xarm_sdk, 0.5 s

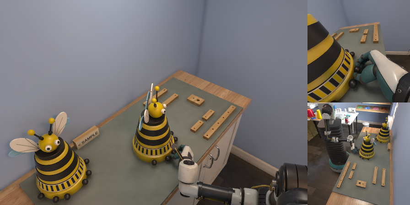R 382 -511 37, 67 -31 -68, -41 -91 0, 20, tips 15 29 124, 23 64 125, 7 65 125, -11 43 56, -22 41 52. Base. Camera 221 181 928, 28 -72 -63, -94 -35 -1
arm.set_servo_cartesian([381.7, -510.5, 36.7, 179.7, -47.5, -24.0])
arm.set_gripper_position(177)
arm.move_thumb(14.5, 29.4, 124.4)
arm.move_index(23.4, 64.0, 125.0)
arm.move_middle(6.6, 64.7, 124.7)
arm.move_ring(-10.5, 42.5, 56.4)
arm.move_little(-21.7, 41.1, 51.6)
base.move(0.0, 0.0, 0.0)

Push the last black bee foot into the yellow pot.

arm.set_servo_cartesian([382.4, -510.7, 37.4, 179.7, -47.5, -24.1])
arm.set_gripper_position(258)
arm.move_thumb(14.5, 25.3, 124.4)
arm.move_index(23.7, 67.9, 125.1)
arm.move_middle(6.6, 68.6, 124.9)
arm.move_ring(-9.9, 43.1, 56.6)
arm.move_little(-21.9, 41.1, 52.2)
